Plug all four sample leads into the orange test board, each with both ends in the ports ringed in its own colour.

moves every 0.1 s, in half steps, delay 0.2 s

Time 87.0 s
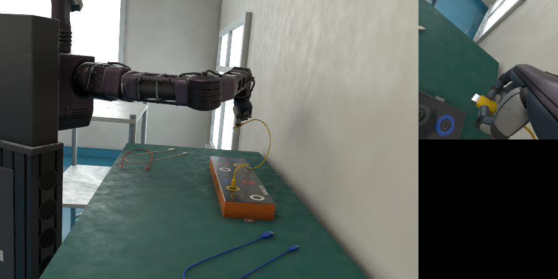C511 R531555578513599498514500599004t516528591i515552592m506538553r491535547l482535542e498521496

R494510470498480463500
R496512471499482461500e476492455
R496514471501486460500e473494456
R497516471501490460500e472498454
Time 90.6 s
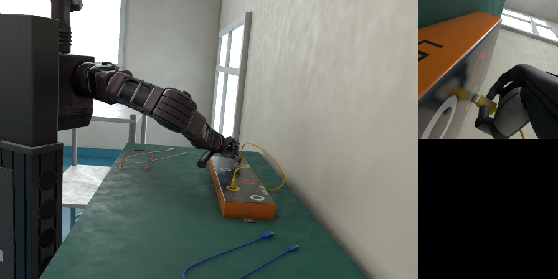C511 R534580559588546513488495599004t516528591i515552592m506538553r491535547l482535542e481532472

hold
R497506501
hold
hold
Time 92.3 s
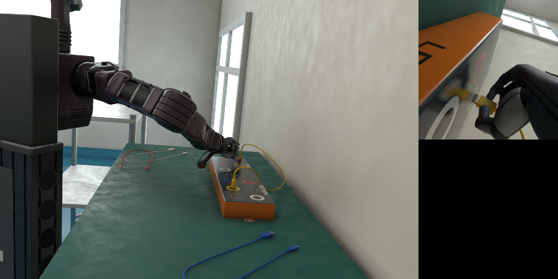C511 R534580559588546513488495599004t516528591i515552592m506538553r491535547l482535542e481532472

R499516502
hold
hold
hold
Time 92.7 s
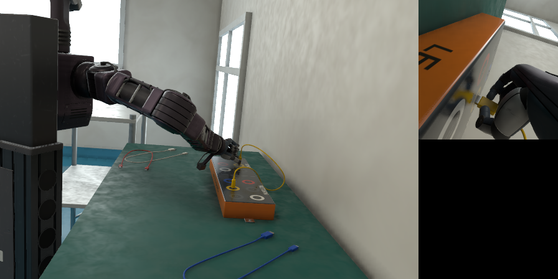C511 R534582558588545513488495599004t515528591i515552592m506538553r491535547l482535542e481533472

hold
hold
hold
hold
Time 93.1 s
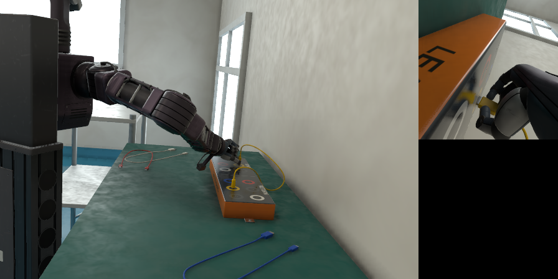C511 R534582559588546513488495599004t515528591i515552592m506538553r491535547l482535542e481533472

hold
hold
hold
hold
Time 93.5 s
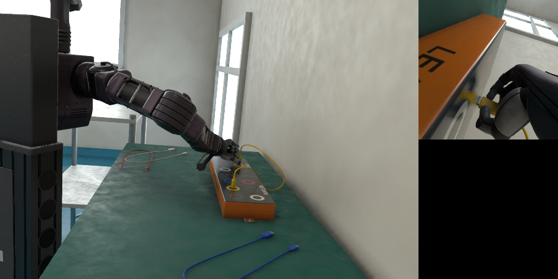C511 R534582559588546513488495599004t515528591i515552592m506538553r491535547l482535542e481533472

hold
R502506501
R502508501
R501512503
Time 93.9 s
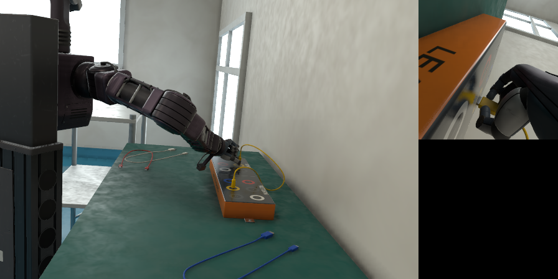C511 R534582559588546513488495599004t515528591i515552592m506538553r491535547l482535542e481534472

R501516503
R501520503
R502522501
Rt508525480i508470475r500501500
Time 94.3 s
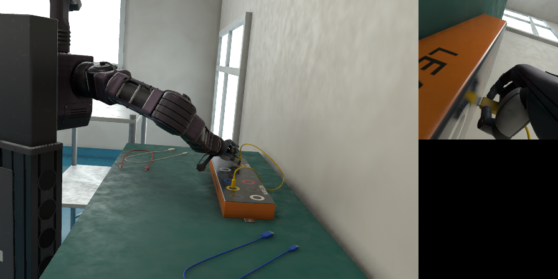C511 R534583559588545514488495599004t512529590i515554592m506538553r491535547l482535542e481534472

hold
hold
hold
hold
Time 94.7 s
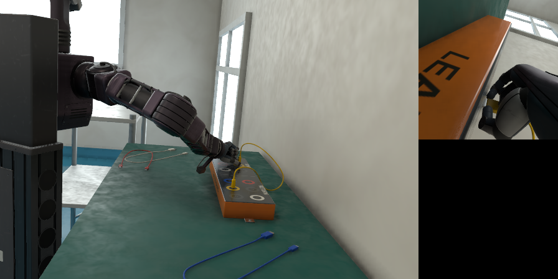C511 R534584559588546513488495599004t512530590i515554593m506538553r491536547l482535542e482535473

hold
R499506502
Rt507526481
hold
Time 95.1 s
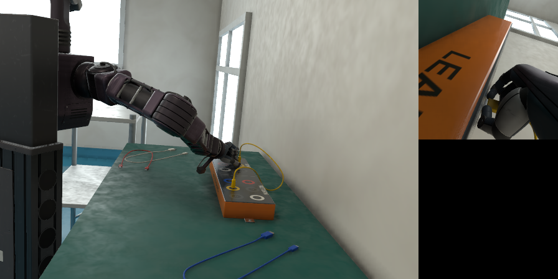C511 R534585559588546513488495599004t513529590i514554593m506538553r491536547l482535542e482535473

hold
R500504500t505518489i505478486
R502500501t501505498i501494498
Rt500499500i500502500
R502498501t500497500i500504500
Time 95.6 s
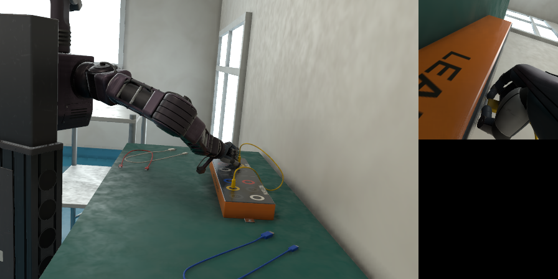C511 R534585559588546513488495599004t513529590i514554593m506538553r491536547l482535542e482535473

R503480503497504501500t499493501i499506500m500500501r500500501l500500501
R502462507494506504500t500492501i499504499m500499504r500499504l500499503
R501454509492506506500t501496500i500500499m500500505r500499503l501497503
R499458508492506506500m500500505r500498505l500499503
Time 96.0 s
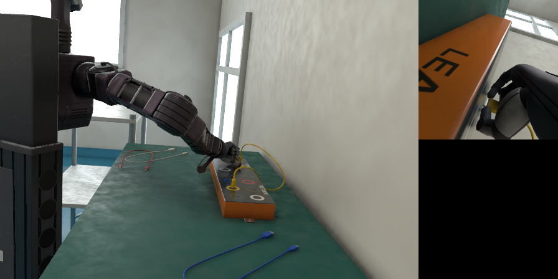C511 R534582559588547511489496599011t513524590i514558593m506538553r491536547l481535543e483531473

R500472506m500500505r500500503l501498503
Rm500499504r500501503
Rr500500502l501499502
hold
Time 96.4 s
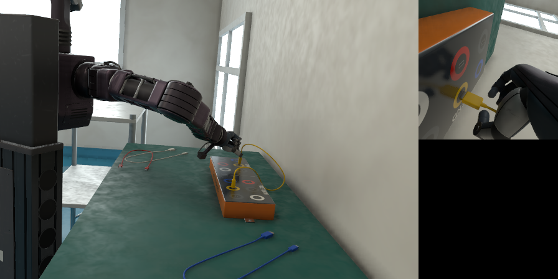C511 R535576560586550507492500600013t514522590i514557592m506537559r492534552l482533547e484527474

Rm500500501l500500501
Rt500504500i500495500r500499502l500501502
R498502499
Rt500504500i500495500
R498504499i501495500
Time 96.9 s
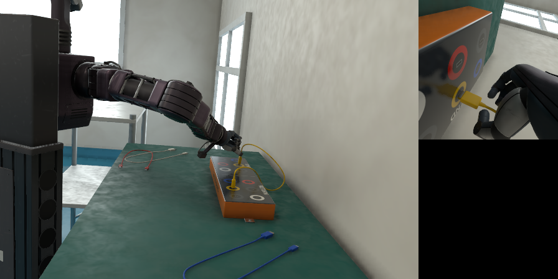C511 R535576560586550507492500600008t514524590i515554592m506536562r492534555l482533550e484527474

Rt500502500i500495500
R499504502t500497500i500499499
R499504502t501503499i501495498m500500499r500500499l500500499
R499506502t500503500i500498500m499500500r500500499l500499500
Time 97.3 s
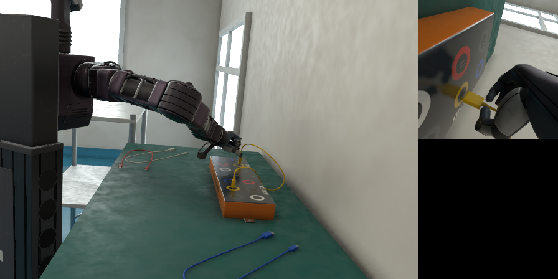C511 R535576559586550507492500600004t514526590i515549592m506536562r492534556l482533550e484527474

R499508502r500501500
R499512502t500502498i500497498
R500516500t501510495i502489494m500500498r500500498l501500498
R501518498t502515491i503483489
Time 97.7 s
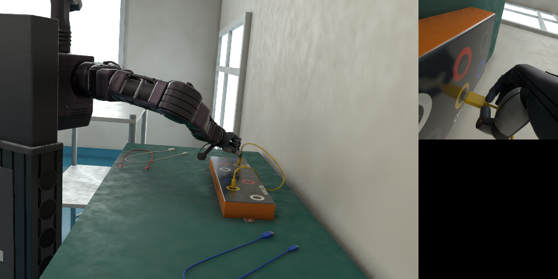C511 R535577560587549507492500600001t514529590i515548592m505536562r492534555l482532550e484527475

R503520497i503483490m501500497
R503524497t503516491m501500497r500500498l501500498
Rt503516491i502485492r500500498
R504520501i503486493m500500497r500500498l500500498
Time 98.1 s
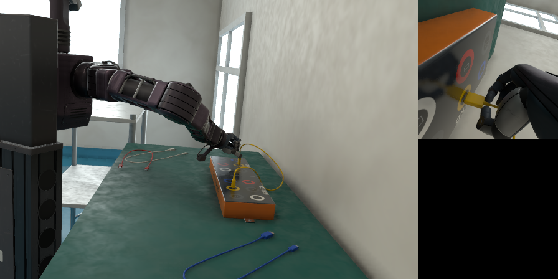C511 R534578560587549507492499600001t514528590i516546590m505536559r492534553l483532548e484528475

R503520503t502515492i502488493r500500498l500500498
Rt502514493i502489494m500500497r500500498
Rt502513493i502490495r500500498l500501498
R503518503t501509496i501492497
R501508503t500503499i500497499m500500501r500500501l500500501
R501498503t500499500i500501500
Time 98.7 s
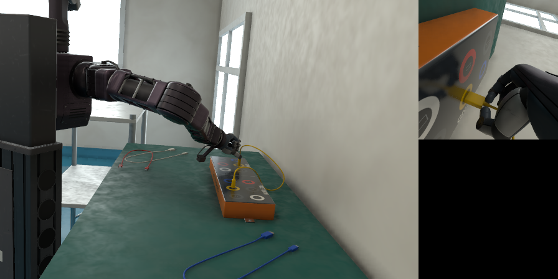C511 R534578559587549507493499600001t514527591i516546590m506536555r492534550l482533545e485528475

R502496501t500497500i500504500
R497492501t500495500i499506500
R478478501t500495500i499510501m500500503r500500502l500500501
R460458499t500497500m500500505r500500503
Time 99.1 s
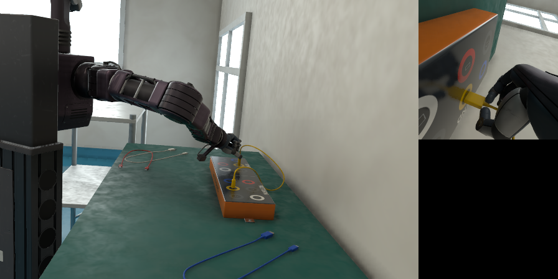C511 R535578560586550507492500600003t514526591i516546590m506536556r492533551l482533546e484527475

R456434497i499505501m500500505l500500501
R465416498500500500500r500500503l500500501
R477404500m499500502l500500501
R487402502l500500501e483470483
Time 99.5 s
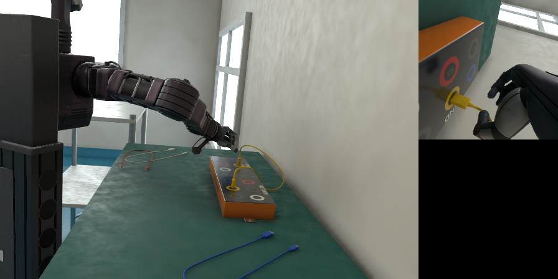C511 R529570559586550507492500600012t514522591i515556591m506536560r492533553l482533547e482525472

R493412502l500500501e487474489
R497428501t500501500l500500502e491478495
R499456504e497486501
R499482504e499498502
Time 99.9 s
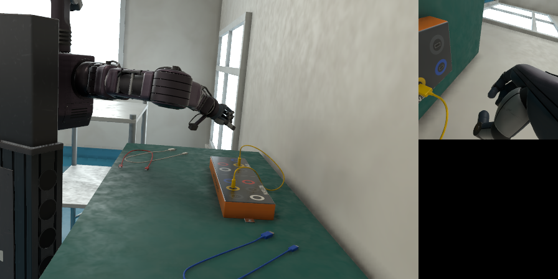C511 R526552559586550506493500600012t514521591i514556591m505536562r492533555l482533548e478518468

hold
hold
hold
B501504501
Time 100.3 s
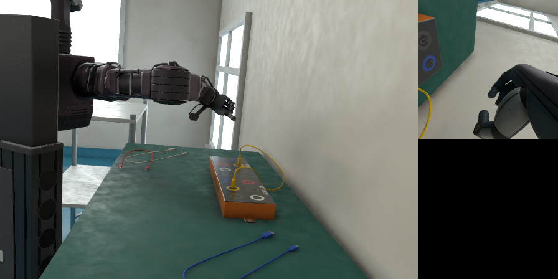C511 R526546559586550506493500600011t514522591i514556591m505536562r492533555l482533550e478517468

B503515505
R497498503 B507530510
B509544514
B511552516
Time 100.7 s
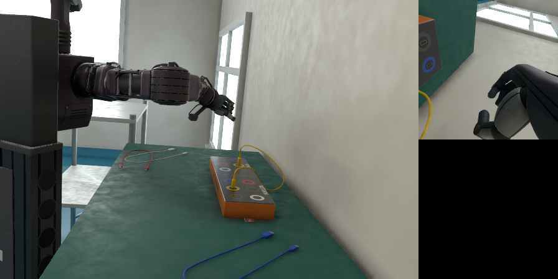C511 R523547562586550507492499600011t514522591i514556591m505536562r492533555l482533550e474517473

B512555517
B511551517
B509541514
B506528509
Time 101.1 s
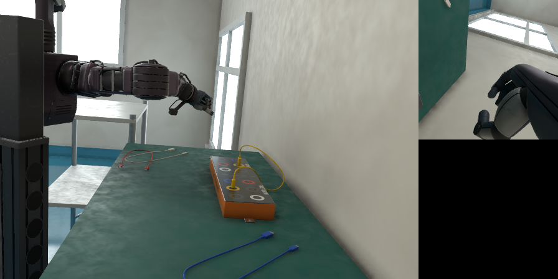C511 R502546583586550512487500599011t514522591i514556591m505536562r492533555l482533550e458517492

B503513504
hold
hold
hold
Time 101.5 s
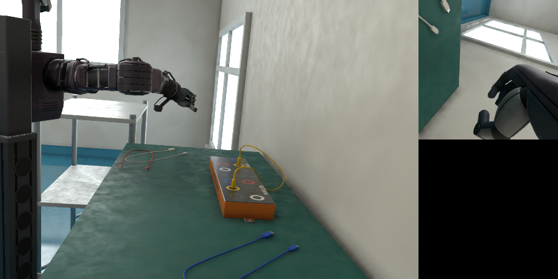C511 R492546593586550513485500599011t514522591i514556591m505536562r492533555l482533550e452517498

hold
hold
hold
hold
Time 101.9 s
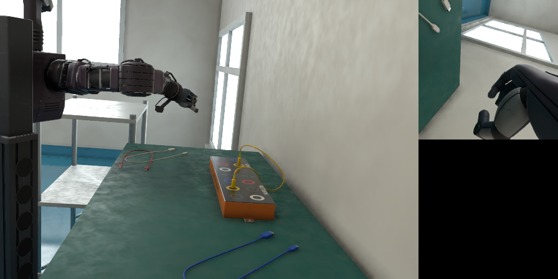C511 R493546592586550514485500599011t514522591i514556591m505536562r492533555l482533550e452517498

hold
hold
R499496504503498499500
R500494506503496499500e498490499
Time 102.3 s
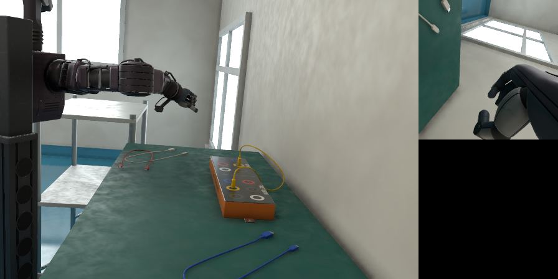C511 R493546592586550514485500599011t514522591i514556591m505536562r492533555l482533550e452517498

R501492509505492498500e495476496
R502490511505488498500e495466502
R501488515508484496500e494466500
R498488518505480498500e495458507
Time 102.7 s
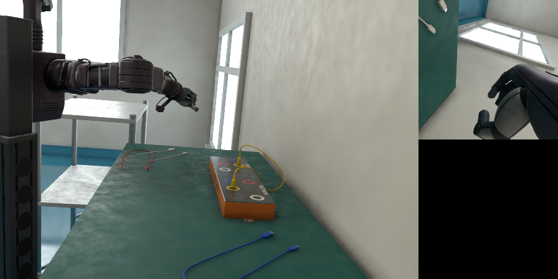C511 R493545593586549518481497598011t514522591i514556591m505536562r492533555l482533550e452515498

R491488520504476499500e495452509
R484492522502470501500e493442513
R476498525497464503500e497442520
R466506524491460507500e498438529
